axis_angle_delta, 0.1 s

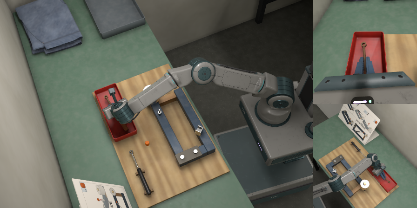R 777 -189 43, 20 -67 -71, -96 -27 -2, 7. Camera 720 734 1475, -8 -52 -85, -96 26 -7

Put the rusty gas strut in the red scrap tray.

position: -0.1 0.1 -0.6; rotation: 0.07 -0.01 -1.00 0.2; gripper: 3.0
